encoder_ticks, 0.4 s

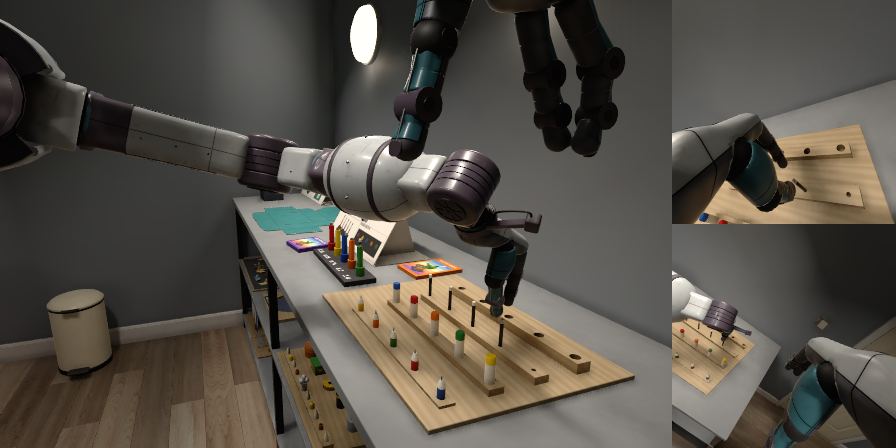R joints 42 108 -4 130 88 -61 43, 546 -408 406, 0 0 -100, 100 0 0, 119, tips 21 -14 152, 30 130 154, 6 130 155. L joints 98 7 -84 78 31 -94 94, 841 -122 108, 7 4 -100, -89 -45 -8, 12, tips 21 -35 153, 23 -81 155, 9 -55 93. Torso joints 462. Base. Camera 323 -657 415, 36 90 -23, 93 -37 -2
2529,3281,2008,3529,3051,1358,2542,119,21,-14,152,30,130,154,6,130,155,3163,2132,1095,2932,2406,977,3121,12,21,-35,153,23,-81,155,9,-55,93,462,0,0,2048

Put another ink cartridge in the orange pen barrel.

2528,3280,2009,3529,3051,1358,2542,119,21,-14,152,30,130,154,6,130,155,3156,2131,1093,2925,2399,986,3122,12,21,-35,153,23,-81,155,9,-55,93,462,0,0,2048
